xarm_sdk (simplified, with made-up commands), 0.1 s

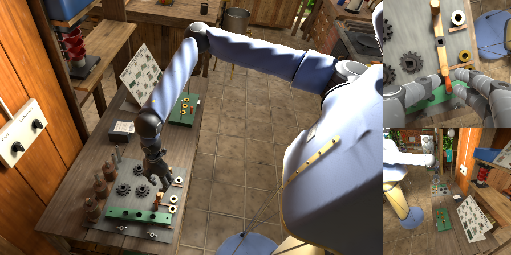R 639 53 154, -9 2 -100, -98 17 9, 21, tips 0 -23 176, 15 21 178, -15 21 178. Base. Camera 396 560 1116, 16 -67 -73, -95 -31 7
arm.set_servo_cartesian([639.3, 53.3, 154.4, 174.6, 0.1, -99.7])
arm.set_gripper_position(119)
arm.move_thumb(0.0, -22.6, 176.5)
arm.move_index(15.2, 21.1, 177.7)
arm.move_middle(-15.2, 21.2, 178.1)
base.move(0.0, 0.0, 0.0)

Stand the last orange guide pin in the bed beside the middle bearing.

arm.set_servo_cartesian([637.1, 90.6, 143.4, 175.1, 0.3, -102.9])
arm.move_thumb(0.0, -22.2, 176.3)
arm.move_index(15.2, 21.0, 177.7)
arm.move_middle(-15.2, 21.3, 178.1)
